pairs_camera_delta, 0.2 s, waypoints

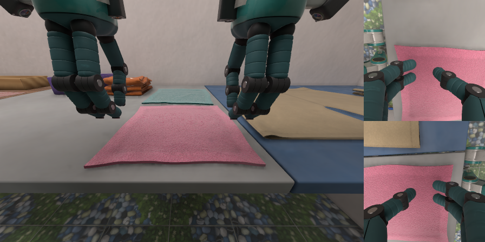R 87 -27 189, 0 87 50, -1 50 -87, 25, tips 0 -22 146, 12 21 146, -12 21 146. L -106 -28 187, 0 86 51, -1 -51 86, 25, tips 0 22 145, 12 -20 146, -12 -21 146. Base. Head 0 26. Camera 132, 0 -90 -43

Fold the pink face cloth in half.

R: position x=+2 y=+24 z=-8 rotation rx=-2.4 ry=+0.0 rz=+0.0 grip=+1 thumb thumb_x=+0 thumb_y=+0 thumb_z=+0 index index_x=+0 index_y=+0 index_z=+0 middle middle_x=+0 middle_y=+0 middle_z=+0 | L: position x=-2 y=+23 z=-7 rotation rx=-2.5 ry=+0.2 rz=+0.1 grip=+1 thumb thumb_x=+0 thumb_y=+0 thumb_z=+0 index index_x=+0 index_y=+0 index_z=+0 middle middle_x=+0 middle_y=+0 middle_z=+0
